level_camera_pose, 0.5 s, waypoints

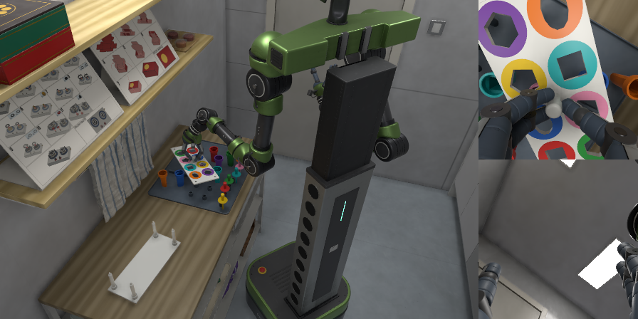R 377 771 1624, -9 -98 17, 49 -19 -85, 126, tips 0 -75 146, 12 74 147, -12 74 147. L -210 1182 1466, -2 100 -7, -100 -3 -6, 7, tips 0 11 145, 12 -13 147, -12 -13 147. Base. Camera 2122, 1 63 78, 100 -1 0
R594693656491402517549481415126t500500500i500500500m500500500 L448795617498600493400497494007t500500500i500500500m500500500 B500500500

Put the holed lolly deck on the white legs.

L445796578499600494423495436000t500493497i500505498m500506498
